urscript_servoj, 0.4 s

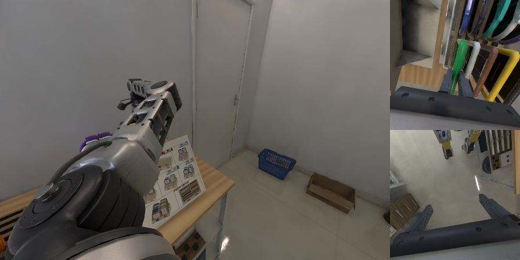R joints 127 37 -90 113 -54 98 -102, 324 -110 405, 0 0 -100, 0 100 0, 110. L joints 111 43 86 53 71 91 91, 226 727 287, 0 0 -100, -12 99 0, 15. Torso joints 477. Base. Head 55 25. Camera 93 76 563, 52 74 -42, 82 -57 0
servoj([2.2097, 0.6423, -1.5723, 1.9656, -0.9473, 1.7139, -1.7716]) # right
rq_move(0) # right
servoj([1.9452, 0.7490, 1.5096, 0.9216, 1.2316, 1.5814, 1.5852]) # left
rq_move(220) # left
set_torso([0.477])
set_base([0.000, 0.000, 0.0000])
set_head([0.9611, 0.4361])

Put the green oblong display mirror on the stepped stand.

servoj([1.9068, 0.7654, 1.5547, 0.9240, 1.2489, 1.5452, 1.5780]) # left
rq_move(255) # left
